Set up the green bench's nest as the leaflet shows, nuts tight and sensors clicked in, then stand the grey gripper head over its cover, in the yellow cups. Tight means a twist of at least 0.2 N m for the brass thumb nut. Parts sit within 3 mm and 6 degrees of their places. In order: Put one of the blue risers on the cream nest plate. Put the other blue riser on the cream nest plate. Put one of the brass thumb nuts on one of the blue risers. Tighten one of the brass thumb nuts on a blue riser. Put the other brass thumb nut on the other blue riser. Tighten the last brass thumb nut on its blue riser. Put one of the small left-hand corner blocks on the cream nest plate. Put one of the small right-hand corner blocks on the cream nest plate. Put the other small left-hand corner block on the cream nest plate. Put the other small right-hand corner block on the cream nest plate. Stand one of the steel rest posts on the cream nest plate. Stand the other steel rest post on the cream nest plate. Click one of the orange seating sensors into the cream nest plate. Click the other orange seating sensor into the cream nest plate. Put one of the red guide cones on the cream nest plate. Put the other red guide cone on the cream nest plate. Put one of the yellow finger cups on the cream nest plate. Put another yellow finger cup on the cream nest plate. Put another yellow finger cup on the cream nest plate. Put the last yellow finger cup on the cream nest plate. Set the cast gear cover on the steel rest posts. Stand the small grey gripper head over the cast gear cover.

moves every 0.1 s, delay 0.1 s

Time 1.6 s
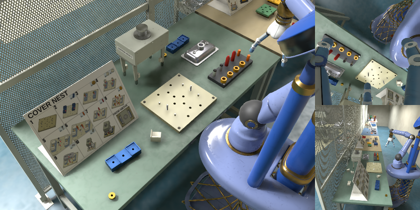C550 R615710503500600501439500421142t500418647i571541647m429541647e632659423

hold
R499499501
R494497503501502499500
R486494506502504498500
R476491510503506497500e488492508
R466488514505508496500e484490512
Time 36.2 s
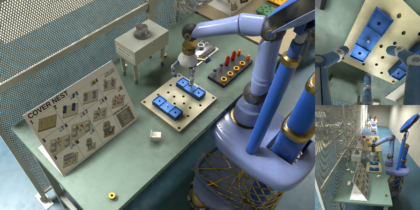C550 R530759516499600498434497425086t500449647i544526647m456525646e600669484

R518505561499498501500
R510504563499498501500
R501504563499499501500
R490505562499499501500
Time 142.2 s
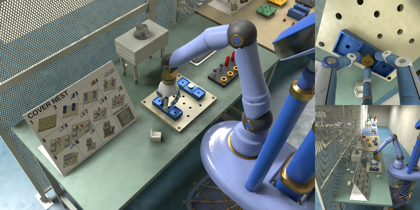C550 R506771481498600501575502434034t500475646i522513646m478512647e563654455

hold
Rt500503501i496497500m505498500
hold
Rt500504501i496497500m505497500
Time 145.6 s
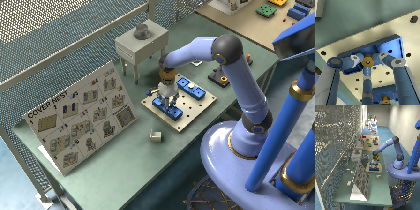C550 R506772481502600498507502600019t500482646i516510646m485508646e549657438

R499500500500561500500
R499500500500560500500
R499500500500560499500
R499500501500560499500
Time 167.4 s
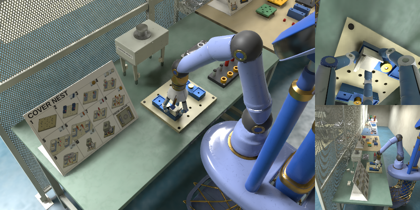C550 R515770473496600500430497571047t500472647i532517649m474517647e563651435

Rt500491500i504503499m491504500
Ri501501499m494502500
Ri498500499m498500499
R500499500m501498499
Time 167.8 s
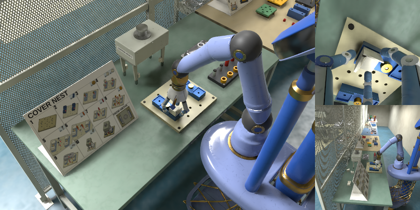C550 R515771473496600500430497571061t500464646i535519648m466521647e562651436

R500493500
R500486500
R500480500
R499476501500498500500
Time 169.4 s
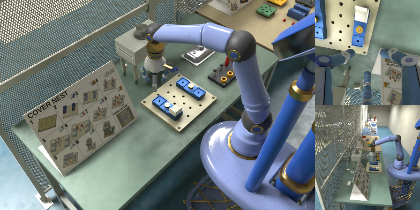C550 R491734480500600500414500449059t500463647i533519647m467519646e558652438

hold
hold
hold
R501504500e501504499
R501511500e501511499
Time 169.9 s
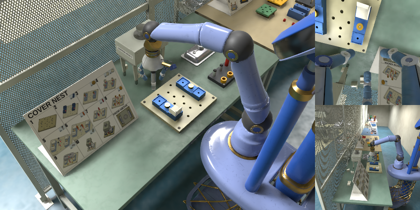C550 R490733481500600500416500446059t500463647i533519647m467519646e557653438

R500519500e500518500
R499525500e499522500
R500527500e499522500
R500523500e500521500
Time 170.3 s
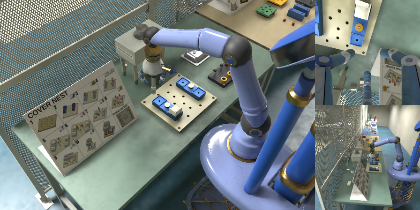C550 R490741481500600500416500446059t500463647i533519647m467519646e557659438

R500521500e501521500
R500520500e501521500
R500520500e501521499
R500518500e501521499
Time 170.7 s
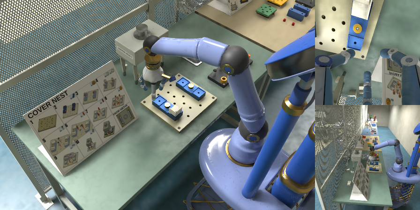C550 R490751481500600500416500446059t500463647i533519647m467519646e557668438

R500513500e502519499
hold
hold
hold
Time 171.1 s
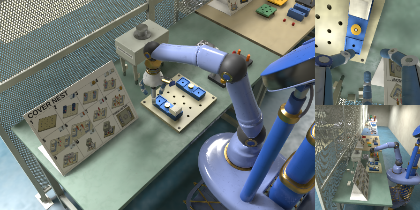C550 R490756481500600500416500446059t500463647i533519647m467519646e557676438

hold
hold
B501500500
B507500500
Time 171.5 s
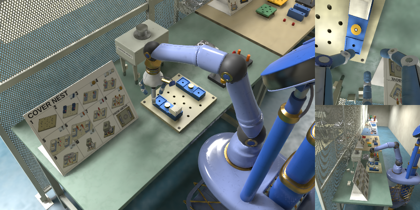C550 R490756481500600500416500446059t500463647i533519647m467519646e557675438

B517500500
B527500499
B534500499
B538501499
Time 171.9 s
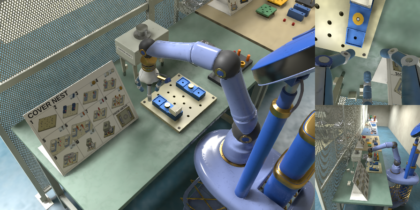C550 R485756485500600500416500446059t500463647i533519647m467519646e553675442

B539501500
R500500500 B534500500
B527500499
B517500499
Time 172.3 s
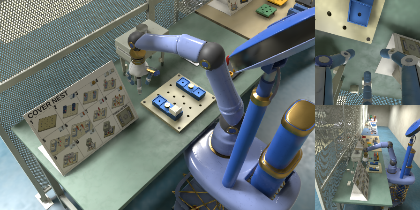C550 R473756497500600500415500447059t500463647i533519647m467519646e541676453

hold
hold
hold
hold
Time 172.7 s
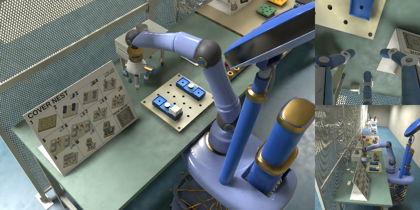C550 R471756499500600500415500447059t500463647i533519647m467519646e538676456

hold
hold
R500487500t500496500i503501500m497502500
R499474501
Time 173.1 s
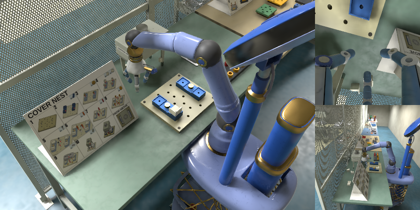C550 R471756499500600500415500447059t500463647i533519647m467519646e538675456

R499463501t500497500
R497457502i501501500
R494449504
R490443506499500501500
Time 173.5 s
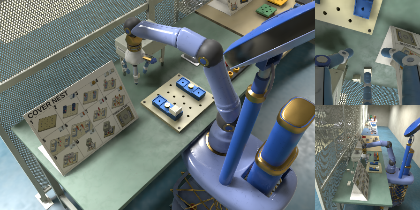C550 R470739499500600500415500447066t500459647i536520647m464520646e540675456

R484441509
R478443513500501503500
R471456516504501509500
R465469519507501516500
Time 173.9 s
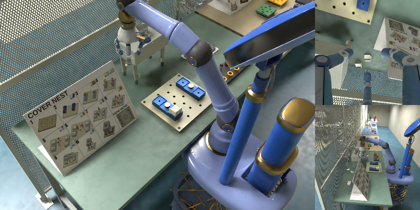C550 R463715504496600500415497447066t500459647i536520647m464521646e532679461

R457486524507501516500
R450502528505500512500
R452525527503500507500
R460542522500500504500
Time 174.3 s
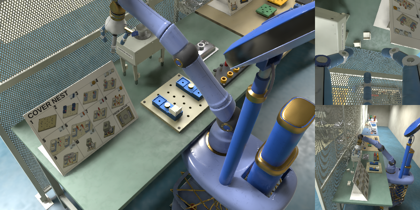C550 R445712513478597509416486447066t500459647i535520647m464521646e521689470

R471552516498500500500
R478559513496500496500
R484562509495500493500
R489561506495500492500
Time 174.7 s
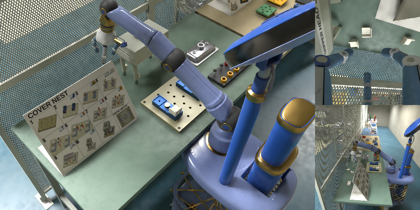C550 R434731519480598506416486447066t500459647i535520647m464521646e511701477

R494555503496500492500
R496548502496500494500
R498540501497500495500
R499532501498500497500
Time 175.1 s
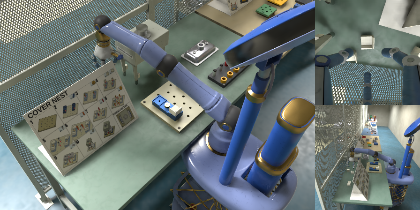C550 R431756521492600498415492448066t500459647i535520647m464521646e505713481

R500518500499500498500
hold
R500500500
hold
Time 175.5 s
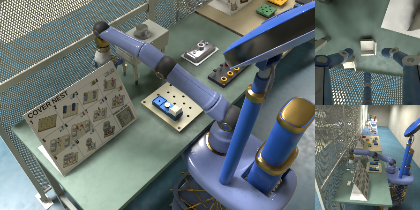C550 R431763521495600497415494448066t500459647i535520647m464521646e504715481

R500501500
R500511498498499501500
R500523497497499501500
R500530497496499501500e499497495
R500532498497499501500
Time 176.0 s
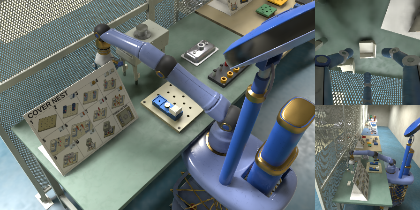C550 R431768520494600495415492448066t500459647i535520647m464521646e504714481

R500527499
R500520499
R500510500
hold
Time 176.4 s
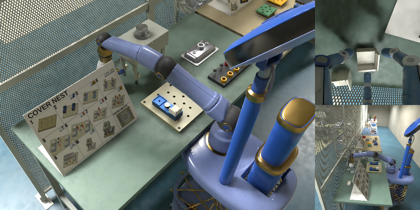C550 R431779519493599492416490447066t500459647i535520647m464521646e503714479

hold
hold
Rt500510500i493496500m506497501
Rm504498502
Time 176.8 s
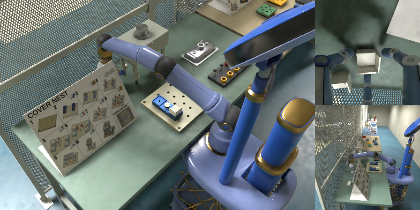C550 R431780519493599492416490447066t500459647i535520647m464521646e503714479

R500500500t500509500i493496500m504498502
Ri493496500m505497501
Rt500504500m506496500
Rt500505499i493495499m507496499
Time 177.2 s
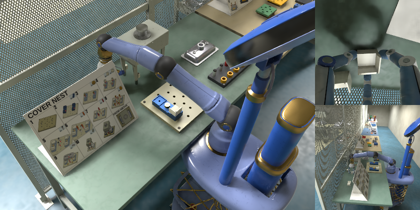C550 R431780519493599492416490447051t500468647i529517648m470517648e503714479

Rt500507499m507496500
Rt500507498m507496499
Rt500508497m507496499
Rm508495499
hold
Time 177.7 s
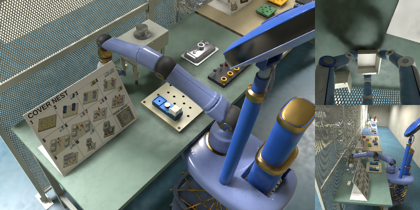C550 R431780520493599492416490447044t500470647i528518648m476514648e503714479

hold
R500490500t500501500
R500479500
R501466500
R502459500t500505499i493496498
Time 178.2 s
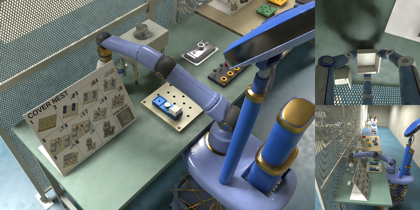C550 R431776519493599492416490447045t500468647i529517648m478513649e504714480

R503450500501501501500t500507498
R506444500502501502500t500509497
R511438499503502504500
R516437499504502505500
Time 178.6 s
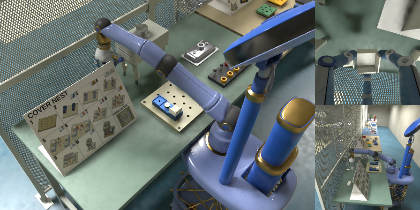C550 R432759519492599493415490448044t500468647i528517648m478512649e505713481

R523437498504502504500
R530439498503502502500
R539446497502503501500
R547454497501503499500
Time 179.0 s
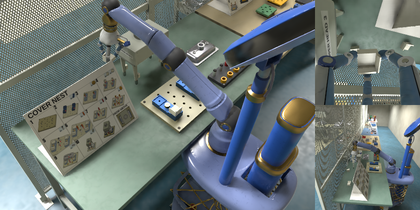C550 R439733519486599499415487450044t500469647i528517648m478513649e513700479

R554465496498502494500
R557476497496501489500
R561488497497501490500
R566497495498502493500
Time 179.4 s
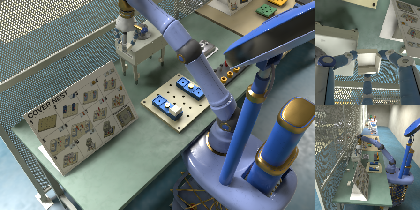C550 R463714518492600499412492453044t500469647i528517648m478513649e526687473

R569505494500502496500
R566513495501502497500
R561523495
R556533496501502498500
